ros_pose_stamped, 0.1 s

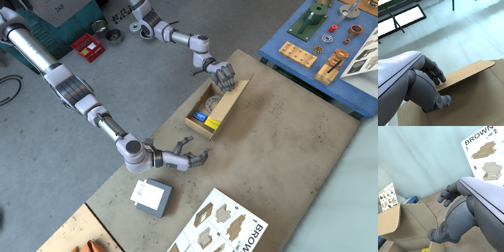R 774 -159 174, 17 93 -33, 99 -14 9, 61, tips 15 9 124, 24 85 126, 5 85 125, -11 40 66, -27 38 60. L 741 103 185, 86 -39 -32, -31 8 -95, 31, tips 15 -24 124, 22 -68 125, 5 -72 125, -11 -40 63, -27 -39 55. Base. Camera 866 -289 802, -24 26 -93, 81 58 -5
right_pose: {position: {x: 0.7739, y: -0.1588, z: 0.1739}, orientation: {x: -0.600, y: -0.552, z: -0.461, w: 0.351}}
right_gripper: {position: 0.0607}
right_thumb: {thumb_x: 0.0147, thumb_y: 0.0091, thumb_z: 0.1242}
right_index: {index_x: 0.0239, index_y: 0.0848, index_z: 0.1256}
right_middle: {middle_x: 0.0050, middle_y: 0.0849, middle_z: 0.1251}
right_ring: {ring_x: -0.0113, ring_y: 0.0400, ring_z: 0.0663}
right_little: {little_x: -0.0271, little_y: 0.0380, little_z: 0.0597}
left_pose: {position: {x: 0.7407, y: 0.1031, z: 0.1854}, orientation: {x: -0.459, y: 0.670, z: -0.498, w: 0.303}}
left_gripper: {position: 0.0314}
left_thumb: {thumb_x: 0.0155, thumb_y: -0.0236, thumb_z: 0.1242}
left_index: {index_x: 0.0224, index_y: -0.0681, index_z: 0.1247}
left_middle: {middle_x: 0.0050, middle_y: -0.0721, middle_z: 0.1250}
left_ring: {ring_x: -0.0114, ring_y: -0.0405, ring_z: 0.0625}
left_little: {little_x: -0.0274, little_y: -0.0390, little_z: 0.0545}
base: {forward: 0.0000, left: 0.0000, turn_left: 0.000}

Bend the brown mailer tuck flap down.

right_pose: {position: {x: 0.7739, y: -0.1589, z: 0.1740}, orientation: {x: -0.599, y: -0.553, z: -0.461, w: 0.351}}
right_gripper: {position: 0.0605}
right_thumb: {thumb_x: 0.0148, thumb_y: 0.0090, thumb_z: 0.1242}
right_index: {index_x: 0.0243, index_y: 0.0855, index_z: 0.1257}
right_middle: {middle_x: 0.0050, middle_y: 0.0851, middle_z: 0.1248}
right_ring: {ring_x: -0.0113, ring_y: 0.0404, ring_z: 0.0661}
right_little: {little_x: -0.0270, little_y: 0.0382, little_z: 0.0598}
left_pose: {position: {x: 0.7483, y: 0.1030, z: 0.1707}, orientation: {x: -0.472, y: 0.678, z: -0.485, w: 0.285}}
left_gripper: {position: 0.0298}
left_thumb: {thumb_x: 0.0149, thumb_y: -0.0245, thumb_z: 0.1246}
left_index: {index_x: 0.0222, index_y: -0.0684, index_z: 0.1257}
left_middle: {middle_x: 0.0050, middle_y: -0.0693, middle_z: 0.1235}
left_ring: {ring_x: -0.0115, ring_y: -0.0400, ring_z: 0.0648}
left_little: {little_x: -0.0275, little_y: -0.0382, little_z: 0.0579}
